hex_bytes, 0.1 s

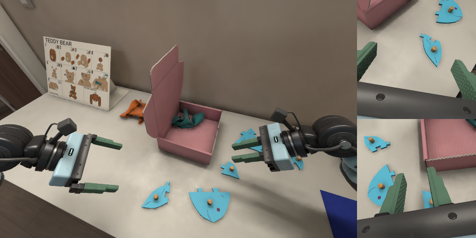R 170 373 226, -74 64 19, 26 1 97, 32. L -170 367 184, 75 64 15, 18 1 -98, 110. Base. Head 0 46. Camera 509, 0 72 70, 100 0 0

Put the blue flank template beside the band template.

7B885C7D18167F97E8A5C800800800800800800000800800800800800
